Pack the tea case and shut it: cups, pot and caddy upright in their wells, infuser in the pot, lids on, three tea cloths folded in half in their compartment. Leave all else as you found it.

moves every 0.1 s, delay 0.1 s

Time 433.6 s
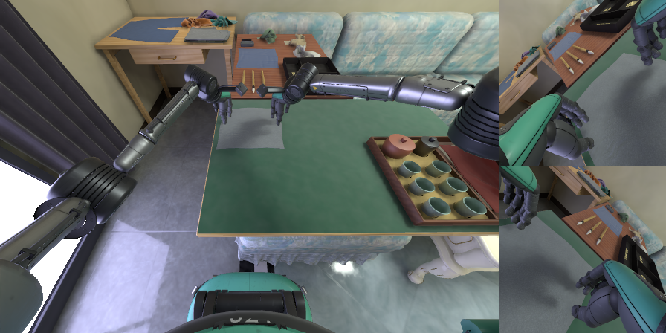C554 R523603380500600501482499598028t514525625i523570629m504565626r487569623l470569612e581531292 L475602382500600501483501401026t514473626i522431627m504432627r487434623l470430612e429568284 E500542

R500507501i499507497m500508499r500507499l502509498 L500507500t500508499m501492499r501490499l502491498
R500507501t500498500m500505500 L501507500t500502500i499498499
R500507500 L501507499m500497500r500498500
R500507501 L500507499
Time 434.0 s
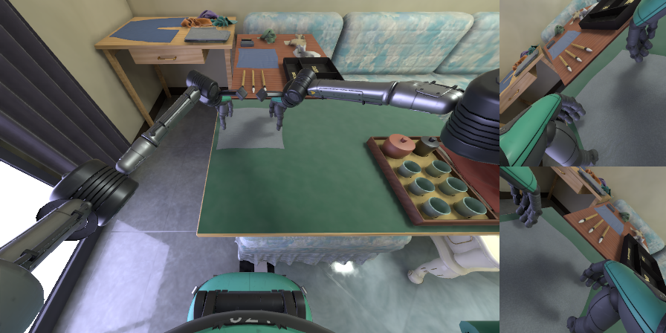C554 R522606380500600501482499598063t515507624i522586625m504584625r488585622l472587609e580533292 L475605382500600501483501401062t514492624i521414625m504416626r487415622l472413610e430569284 E500542

R500506501t501501500i499499500 L500506500
R500504500 L500504500
R500502500 L500502500
hold
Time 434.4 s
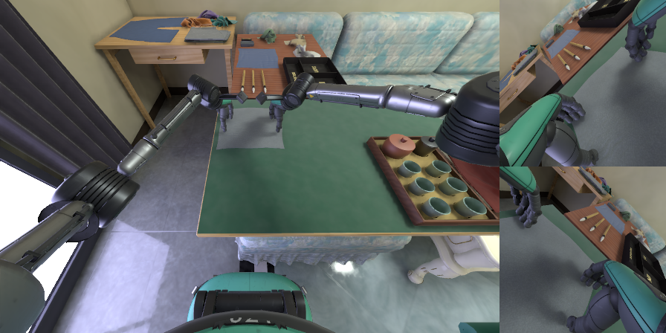C554 R522609380500600501482499598063t515508624i521586625m504585625r488586621l472588609e579534292 L475608382500600501483501401062t515492624i521415625m504415626r487414622l473412609e430570283 E500542

hold
hold
R500502500 L501501499
R500504501 L501503500
R500504501 L500504500
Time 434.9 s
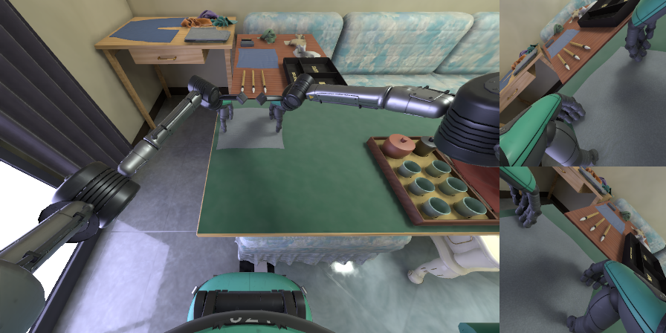C554 R522609381500600501482499598062t515508624i521585625m504585625r488586621l472588609e579535292 L475608382500600501483501401062t515492624i521415625m504415626r487414622l473412609e430570283 E500542

R500503501 L500503500
hold
R500501499 L500501500
L500501500
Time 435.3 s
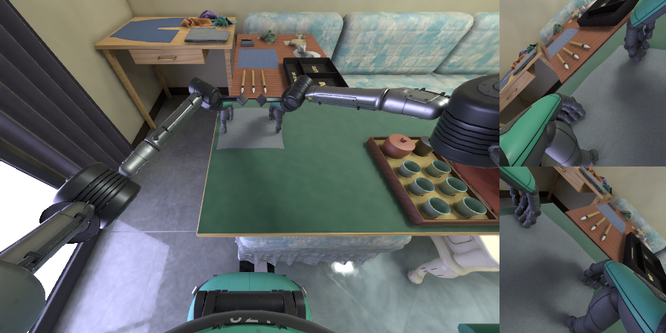C554 R522610381500600501482499598062t515508624i521585625m504585625r488586621l472588609e578536293 L475610382500600501483501401062t515492624i521415625m504415625r487414622l473412609e430571283 E500542

R500501500
Rt500500501
Lt501500500
Rt500502500r500498500l500498500 Lt501498500i500501500r500503500l500503500
Rt501508500i500496500m500498500r500494500l500494500 Lt501494500i500503500m500501499r500507500l500507500
Rt500501500i500498500r500498500l500499500 Lt501489500i500505500m500503500
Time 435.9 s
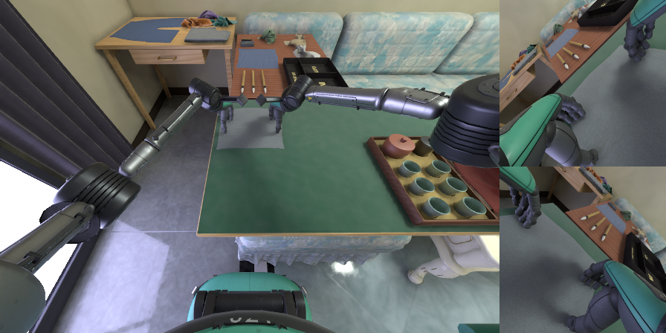C554 R522610381500600501482499598062t515508624i521585625m504585625r488585621l472586609e578536293 L475610382500600501483501401061t515491624i521416625m504415625r487415622l473414609e430571283 E500542

Rt501505500i500497500r500496500l500497500 Lt501487499i500506500m500504499
Rt501511499i500495500m500497499r500497500l500497500 Lt501486499i500506500m500504500r500503500l500502500
Rt501500500i500499500m500499500r500499500l500499500 Lt501487499i500506500m500505500r500504500l500503500
Rt501508500i500496500m500498500r500496500l500496500 Lt500493500m500505500r500505500l500505500
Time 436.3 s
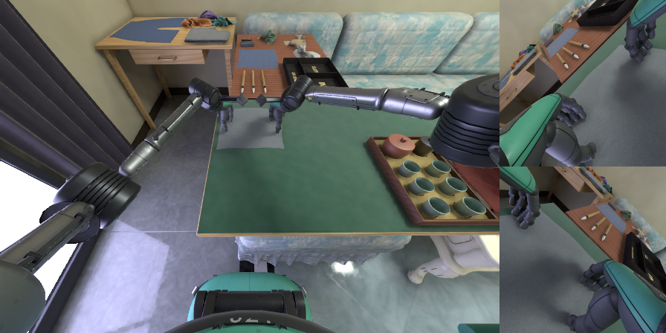C554 R522610381500600501482499598055t515511624i521580625m504582625r488580621l472581609e578536293 L475610382500600501483501401044t515480624i521423625m504419625r487422622l473420609e430571283 E500542

Rt500501500i500501500r500502500l500502500 Lt500498500i500503500r500505500l500505500
R500501500501500500500t500503500i500499500m500497500r500501500l501500500 Li500502500m500504500r500505500l500505500
Rt500505500i500498500m500499500r500497500l500497500 Lt500502500i501500500m500501500r500501500l500501500
Rt500503500i500499500m500499500r500499500l500499500 Lt500506500i500497500m500499500r500496500l500496500
